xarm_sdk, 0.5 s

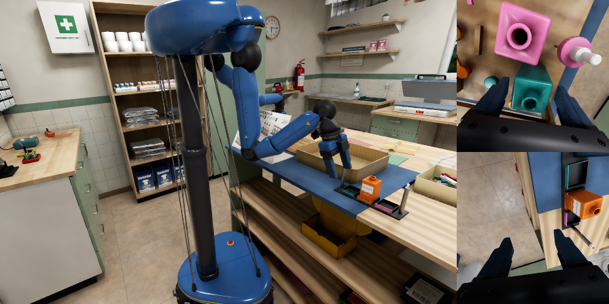R 327 -471 181, 22 -23 -95, 96 20 18, 69. L 635 453 83, 0 0 -100, -28 96 0, 77. Base. Camera -271 -1029 555, 29 89 -36, 94 -33 -5
right.set_servo_cartesian([326.5, -470.7, 181.0, 169.4, 15.6, 98.7])
right.set_gripper_position(622)
left.set_servo_cartesian([634.9, 453.2, 82.7, -179.9, -0.3, -163.7])
left.set_gripper_position(696)
base.move(0.0, 0.0, 0.0)

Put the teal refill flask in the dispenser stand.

right.set_servo_cartesian([326.2, -471.2, 180.8, 169.4, 15.6, 98.7])
left.set_servo_cartesian([634.8, 452.7, 72.5, -179.9, -0.1, -163.7])
base.move(0.0, -0.1, 0.0)
